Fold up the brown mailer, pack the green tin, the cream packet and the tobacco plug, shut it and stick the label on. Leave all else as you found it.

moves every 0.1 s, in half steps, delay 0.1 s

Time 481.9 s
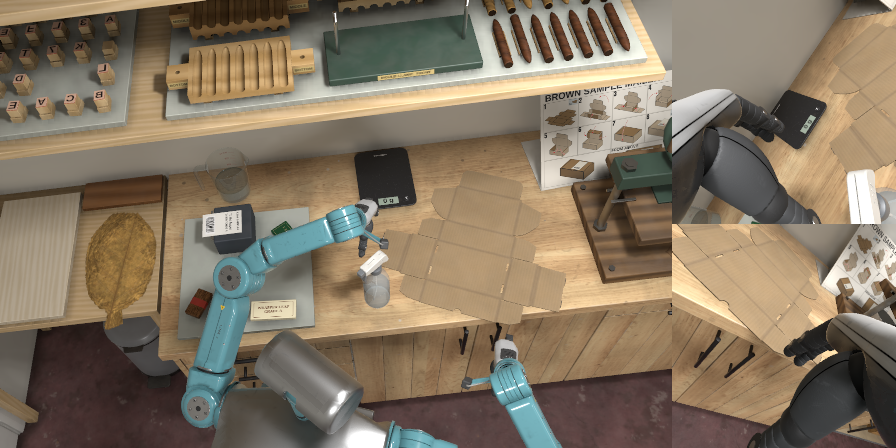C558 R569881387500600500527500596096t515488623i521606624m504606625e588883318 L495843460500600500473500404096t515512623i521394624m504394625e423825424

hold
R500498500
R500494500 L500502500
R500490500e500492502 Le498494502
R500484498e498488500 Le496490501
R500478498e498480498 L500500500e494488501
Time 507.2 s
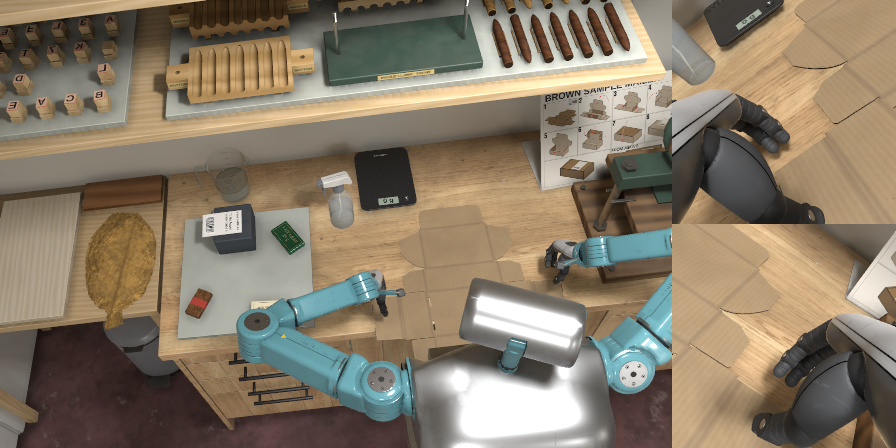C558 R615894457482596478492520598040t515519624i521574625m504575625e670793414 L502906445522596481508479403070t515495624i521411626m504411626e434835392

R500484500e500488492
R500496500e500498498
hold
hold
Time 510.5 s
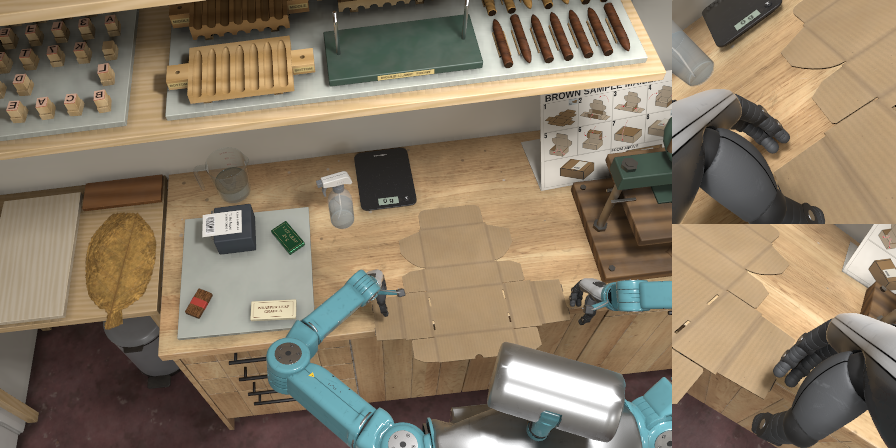C558 R625892425482596478492521598040t515519624i521574625m504575625e679791380 L503906445522596481508479403070t515495624i521411626m504411626e452834374

L496500507 B496499500
hold
hold
hold
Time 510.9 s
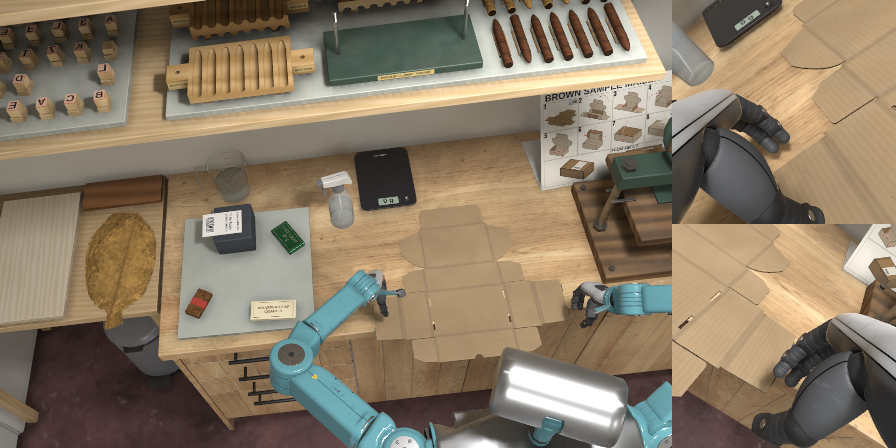C558 R625891424482596478492521598040t515519624i521574625m504575625e680791379 L503906445522596481508479403070t515495624i521411626m504411626e453833373

hold
L500500500
hold
hold
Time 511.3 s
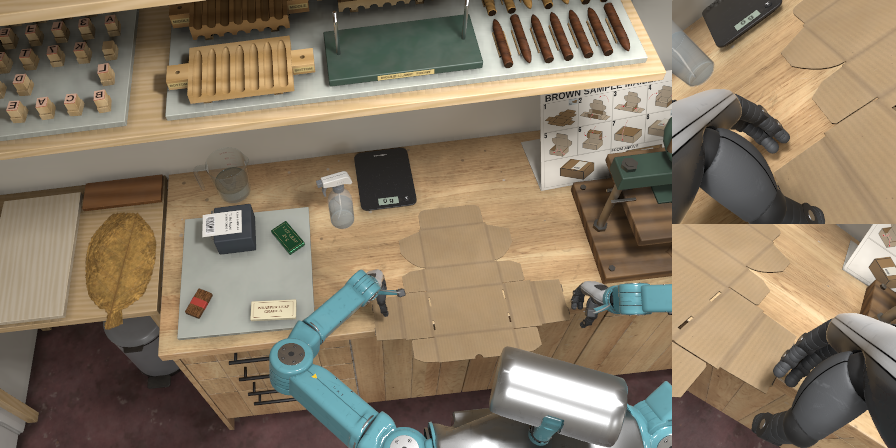C558 R625892424482596478492521598040t515519624i521574625m504575625e680791379 L503906445522596481508479403070t515495624i521411626m504411626e453833373

hold
R506498501
R515496505502502498500
R525494507507502497500e523508480
R537492510509502496500e535516471
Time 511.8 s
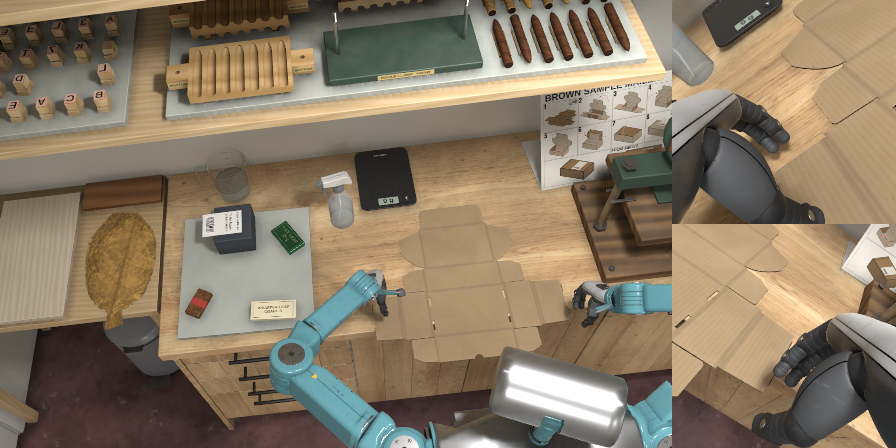C558 R627891424482596479493520598040t515519624i521574625m504575625e682792377 L503906445522596481508479403070t515495624i521411626m504411626e453833373

R547492510509504496500e540520464
R555492510511506496500e544522454
R560494509511504494500e548532449
R562498505511504494500e551544443
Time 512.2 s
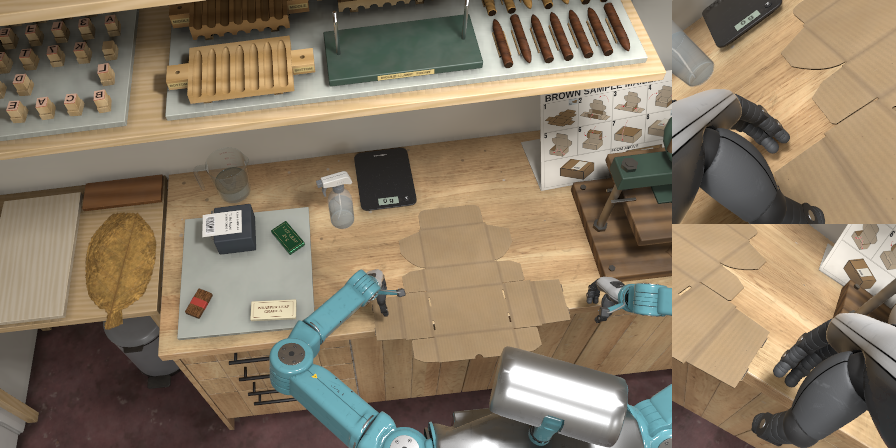C558 R638889427484598487496512599040t515519624i521574625m504575625e691797367 L503906445522596481508479403070t515495624i521411626m504411626e453833373

R559504500511504494500e549554443
R554510497511504494500e547566441
R544516493509502494500e543580442
R532524493509500496500e536592444
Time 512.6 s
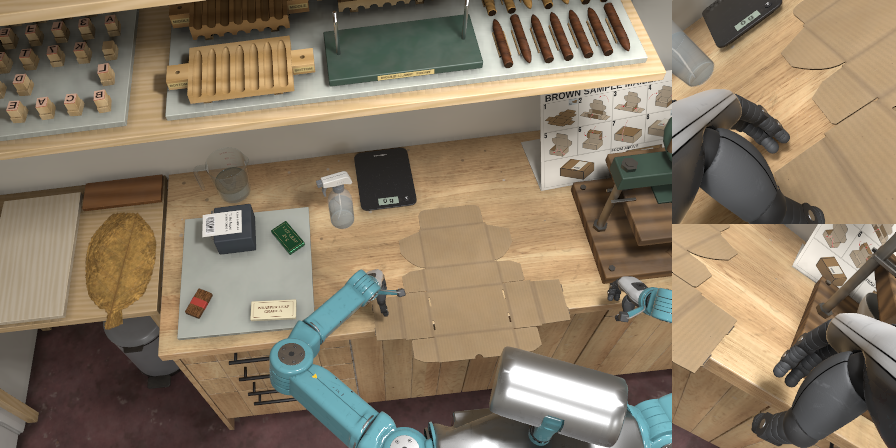C558 R651891427488599497499503600040t515519624i521574625m504575625e701811355 L503906445522596481508479403070t515495624i521411626m504411626e453833373

R516532493507496497500e529602451
R495536493506492499500e514612462
R476538497506488501500e501618474
R455536501506484501500e491622484
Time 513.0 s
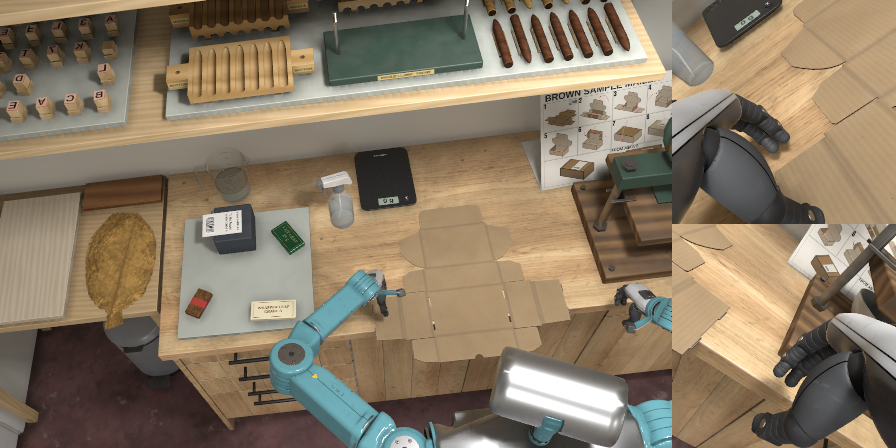C558 R652897426489599500495499600040t515519624i521574625m504575625e704834347 L503906445522596481508479403070t515495624i521411626m504411626e453833373

R435532507508480502500
R419526507508478502500
R406516511510476502500e454608523
R397506513512472502500e444600531
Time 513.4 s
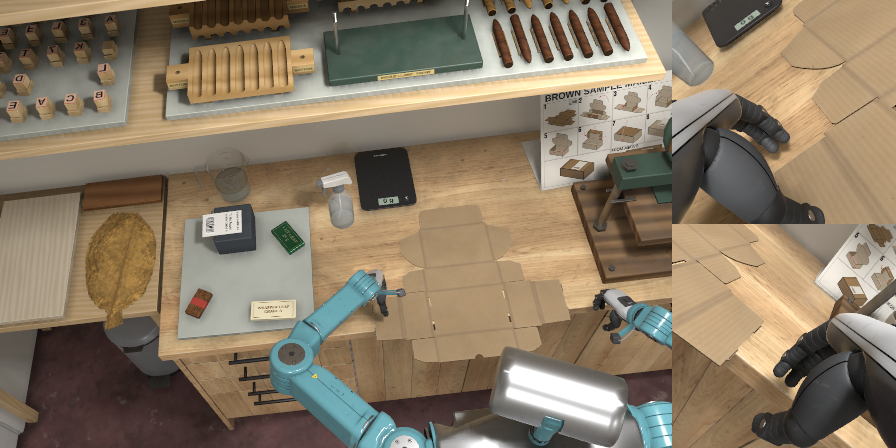C558 R635904428487599505478493597040t515519624i521574625m504575625e697858349 L503906445522596481508479403070t515496624i521411626m504411626e453833373

R391498514512470501500e439588538
R391488512512470501500e436574544
R394480510514470501500e435562546
R398474507515472499500e437550544
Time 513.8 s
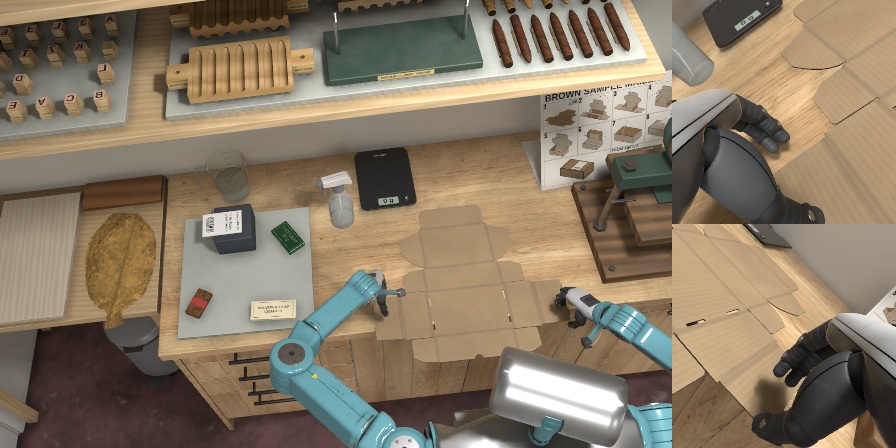C558 R614902430485598510460485591040t515519624i521574625m504575625e684875358 L503906445522596481508479403070t515495624i521411626m504411626e453833373

R407472505515474499500e440538542
R420470501513478499500e445528535
R435474498511482498500e455522529
R447476499510484500500e464514523
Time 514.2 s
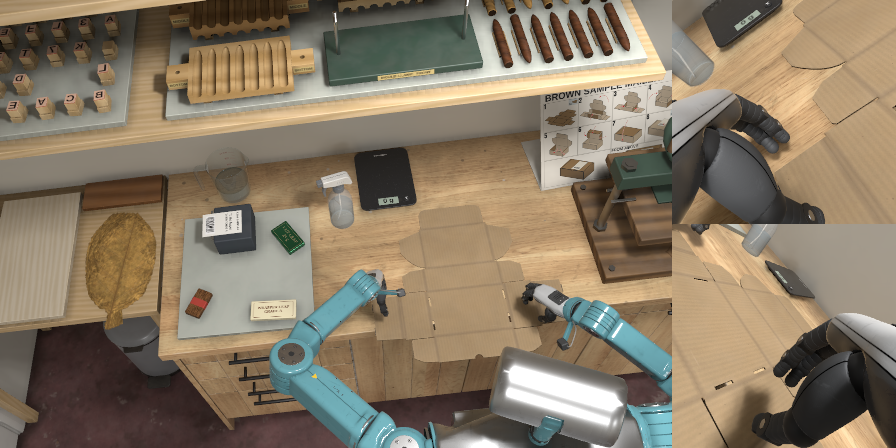C558 R596896431485597517445478580040t515519624i521574625m504575625e672881366 L503906445522596481508479403070t515495624i521411626m504411626e453833373

R462484498508488500500e474510517
R480490500
R492496498
hold
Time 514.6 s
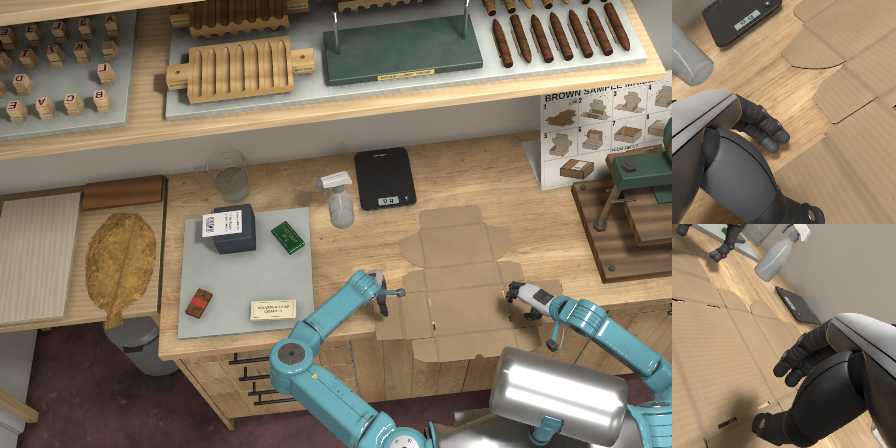C558 R589893431484597520439474575040t515519624i521574625m504575625e668882369 L503906445522596481508479403070t515496624i521411626m504411626e453833373

R500500500
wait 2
Le498508498
Le498530491
Le497542487
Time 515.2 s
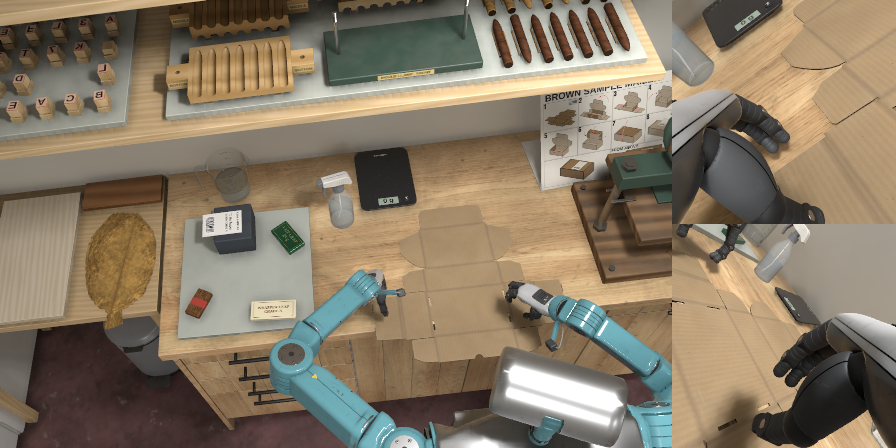C558 R589893431484597520439474575040t515519624i521574625m504575625e668882369 L503906445522596481508479403070t515495624i521411626m504411626e453836373

Le499550485
Le502550488
Le505550487
Le508550490
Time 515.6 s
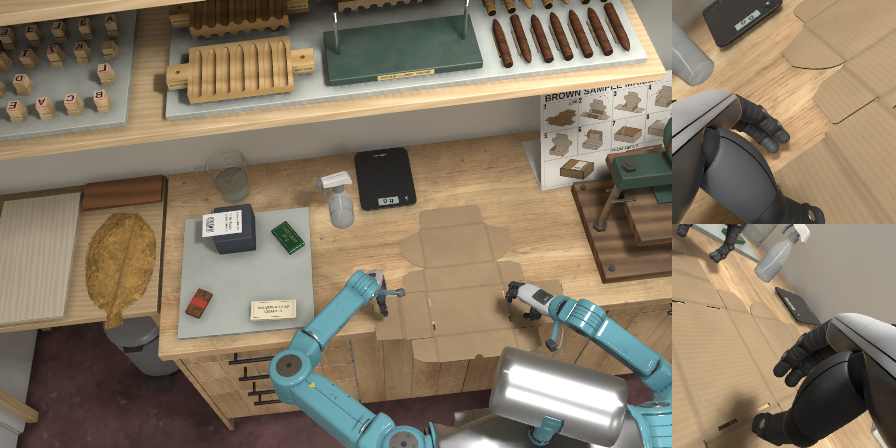C558 R589893431484597520439474575040t515519624i521574625m504575625e668882369 L503906445522596481508479403070t515495624i521411626m504411626e453846370

Le513554488
Le515552489
Le519550490
Le522552490
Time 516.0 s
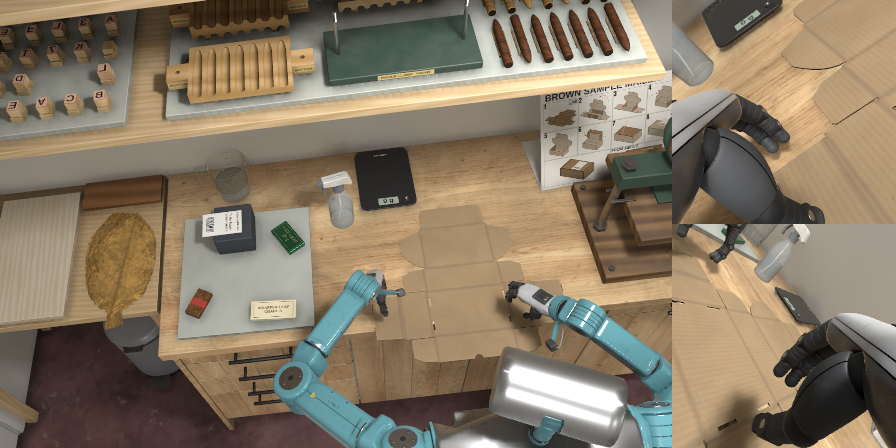C558 R589893431484597520439474575040t515519624i521574625m504575625e668882369 L503906445522596481508479403070t515495624i521411626m504411626e456857368

Le526552491
Le530552492
L502500500e536552493
Le542552495
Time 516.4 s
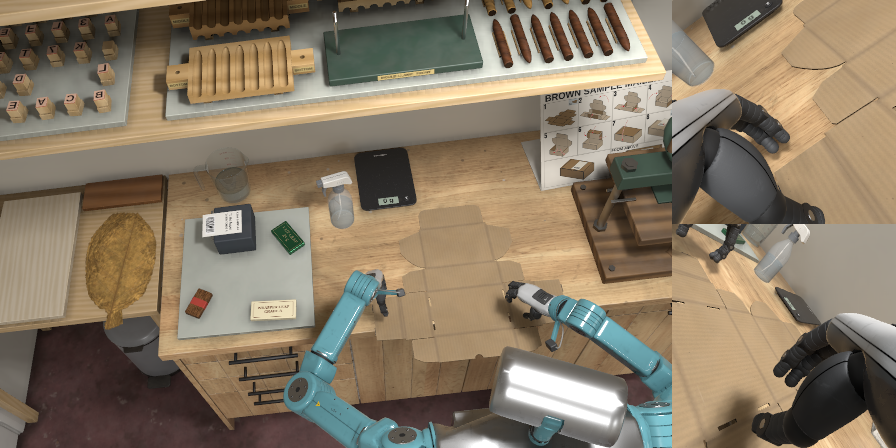C558 R589893431484597520439474575040t515519624i521574625m504575625e668882369 L503906445522596481508479403070t515495624i521411626m504411626e462868366

Le546550497
Le539540498
hold
L500500500
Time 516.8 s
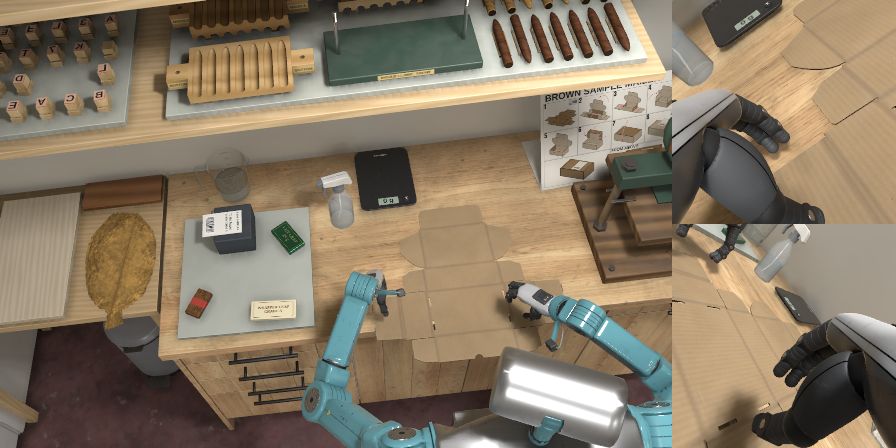C558 R589893431484597520439474575040t515519624i521574625m504575625e668882369 L503906445522596481508479403070t515495624i521411626m504411626e470876365

hold
hold
R492510500502496502500 L501498506499498496500
R482522500503494503500 L499496514500494492500
R465542501507490506500 L499494524499488484500
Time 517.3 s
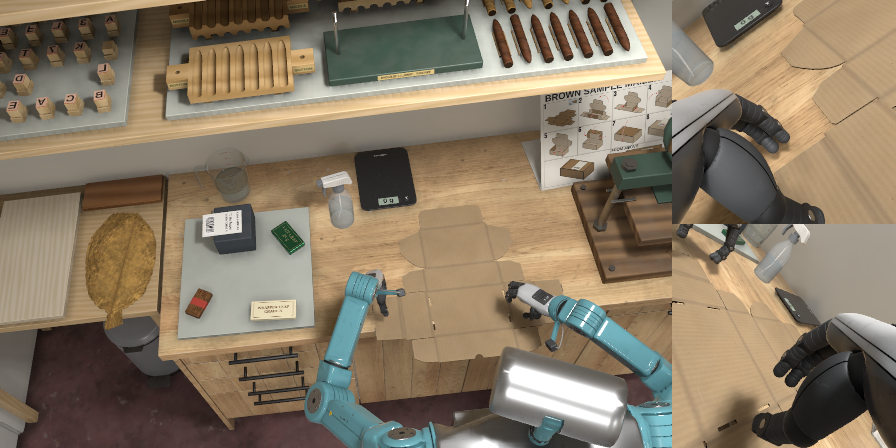C558 R588895431483596520438473574040t515519624i521574625m504575625e668883368 L503905446524595481508478403070t515495624i521411626m504411626e470876366

R455558501509488508500 L499494533497484477500
R459566500507488508500 L498492540496480471500
R473562500505492505500 L497490544498478471500
R487548501503496503500 L499490545498478469500
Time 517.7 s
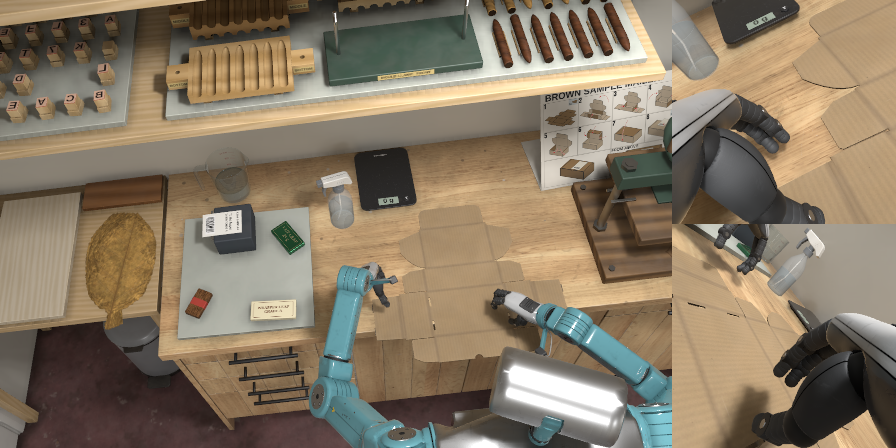C558 R579908432476594524434466567040t515519624i521574625m504575625e664888364 L503903455545588484517473405070t515495624i521411626m504411626e473875370

R496536499 L499490543498478469500
R500522500 L499490543498478471500
R500514500 L497490544498478471500
R500510500 L497492542496480469500
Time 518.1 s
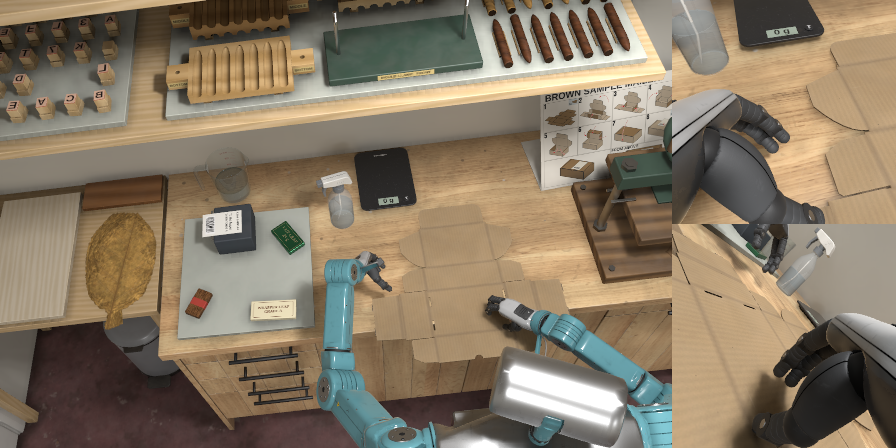C558 R578913432476594524434466566040t515520624i521574625m504575625e664889362 L504901463563577490525468409070t515495624i521411626m504411626e478873375

R500508500 L500496541498480469500
Rt500499500 L504504531498478471500
L508514522498478471500
L510526512496478472500
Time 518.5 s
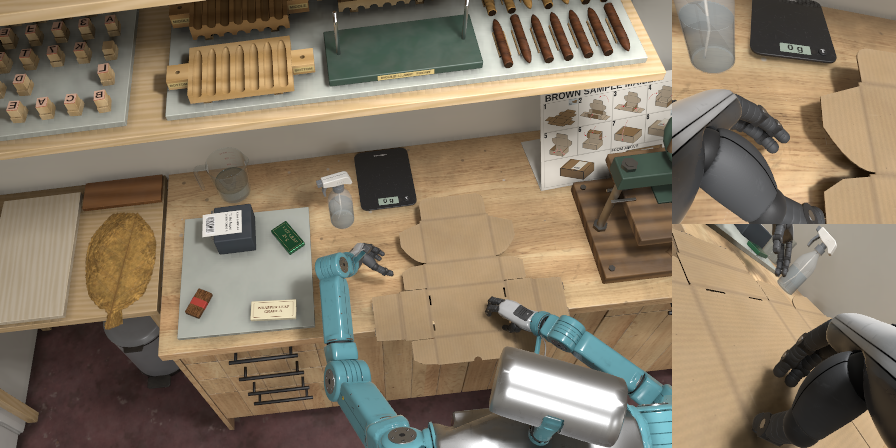C558 R578914431476594524434466566040t515520624i521574625m504575625e664889361 L505900471580560499530459414070t515495624i521411626m504411626e481872378

R500502502 L513530505497480475500
L512524501498486479500
L510516500499490487500
L512508501499496494500
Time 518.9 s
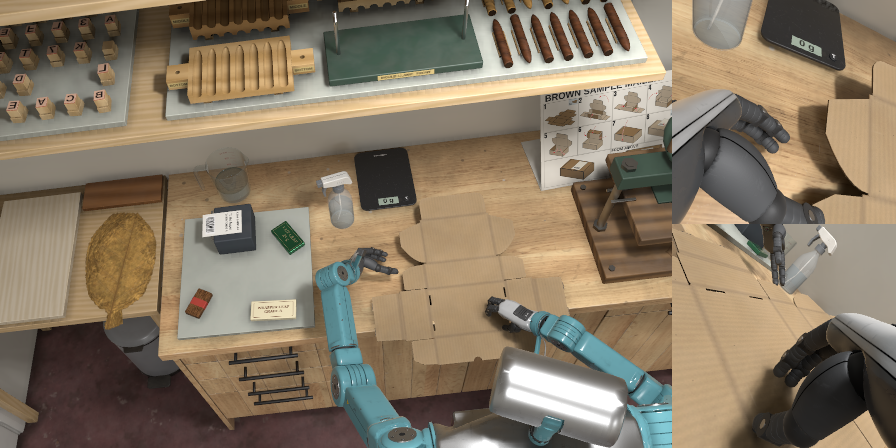C558 R578914432476594524434466566040t515520624i521574625m504575625e664889362 L507905472589546508532452418070t515495624i521411626m504411626e484876376

L518504502
L532500503
Rt500499500 L549500502
L557502502
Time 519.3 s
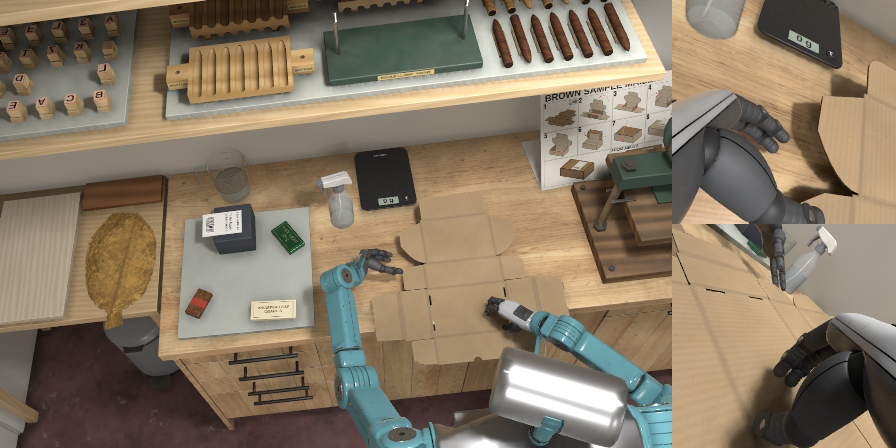C558 R578914432476594524434466567040t515519624i521574625m504575625e663889362 L513905472589544509532451419070t515495624i521411626m504411626e487877375

L559502502
L560502505
Rt499498500 L558498504e512504501
L549492498e501504496
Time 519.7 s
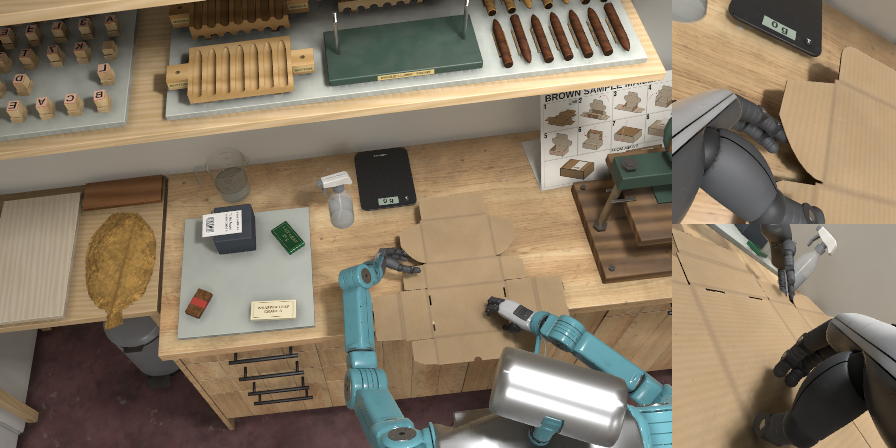C558 R578914432476594524434466567040t515519624i521574625m504575625e663889362 L527906473589545509532451419070t515495624i521411625m504411626e491879376

L532482493e499504494
L518482492
Rt500501500 L509488494500500500500
L502496498
